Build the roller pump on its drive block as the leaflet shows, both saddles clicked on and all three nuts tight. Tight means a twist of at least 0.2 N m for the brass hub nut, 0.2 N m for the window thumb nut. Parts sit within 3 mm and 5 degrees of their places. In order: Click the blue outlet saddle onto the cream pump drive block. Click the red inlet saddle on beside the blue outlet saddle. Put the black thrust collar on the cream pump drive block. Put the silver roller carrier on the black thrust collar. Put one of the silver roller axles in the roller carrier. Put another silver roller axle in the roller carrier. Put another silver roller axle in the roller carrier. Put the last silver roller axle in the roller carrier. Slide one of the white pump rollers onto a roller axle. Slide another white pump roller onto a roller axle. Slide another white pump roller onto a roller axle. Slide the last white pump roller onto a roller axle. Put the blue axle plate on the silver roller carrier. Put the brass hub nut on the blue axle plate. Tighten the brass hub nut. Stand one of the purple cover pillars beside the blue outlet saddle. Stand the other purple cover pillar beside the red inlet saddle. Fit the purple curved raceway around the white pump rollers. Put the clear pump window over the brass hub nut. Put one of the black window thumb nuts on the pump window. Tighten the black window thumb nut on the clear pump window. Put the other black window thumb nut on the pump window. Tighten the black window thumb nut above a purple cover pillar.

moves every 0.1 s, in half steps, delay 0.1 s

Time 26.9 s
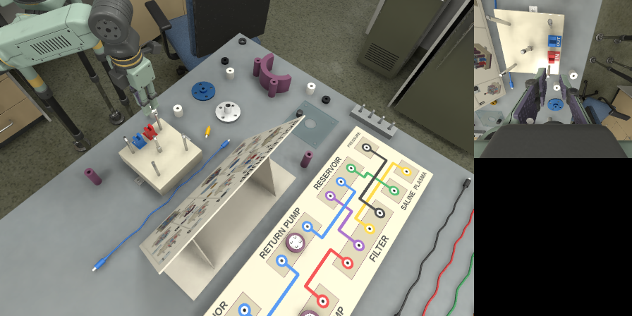C561 R448649376500600501419500558027e363621379

R555522592500468500500
R553526593500466500500
R553526593500466500500
R554528594502466499500
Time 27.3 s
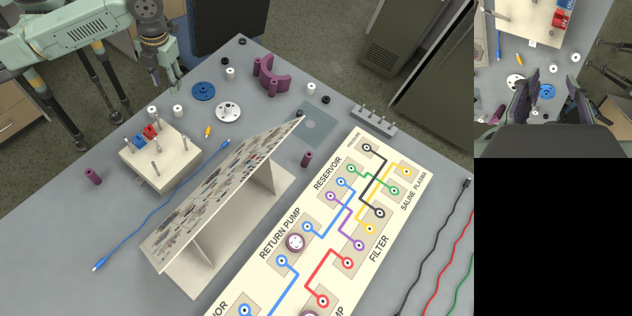C561 R459654396499600500407499537048e374621381

R553526593502468499500
R553526593500468500500
R555526592499468498500
R555526592501468497500
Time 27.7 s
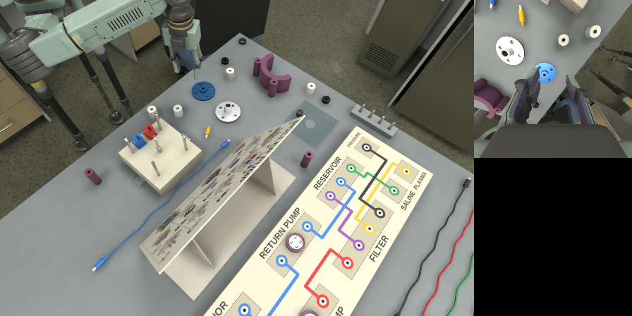C561 R471659416499600500401499514048e389623384

R553524593502466499500
R553524593500466500500
R553526591499468498500
R553526591501468497500
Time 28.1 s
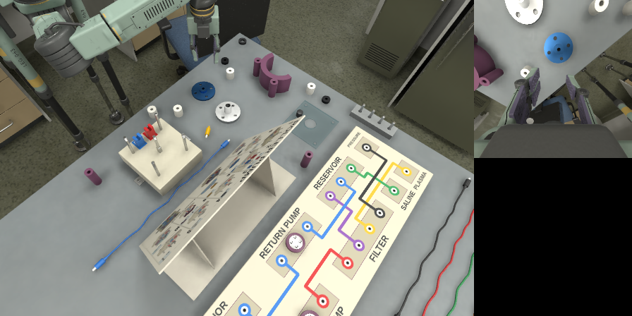C561 R483664435499600500401499489048e405625391

R553524593502468499500
R553524593500468500500
R554526594499466498500
R553526593501466497500
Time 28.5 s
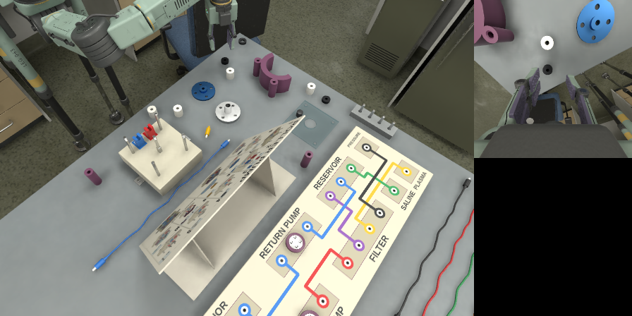C561 R494670455499600500406499466048e421628403

R555526590501468497500
R555526590500468500500
R550524583500470500500
R542524576501474497500
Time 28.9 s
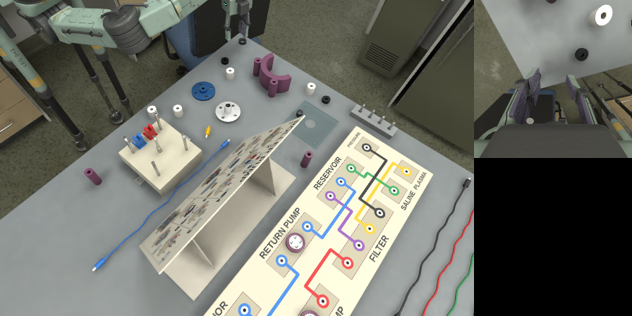C561 R505675474499600500417499444048e434632419

R527524545501484497500
R512524519
R503516503499498498500
hold
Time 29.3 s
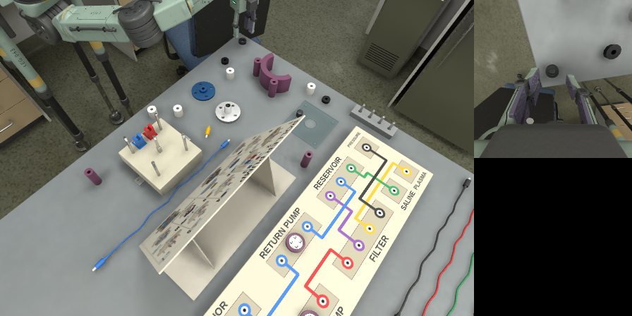C561 R510681483499600500423499436048e440635429

hold
hold
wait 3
R502508499
R502520499
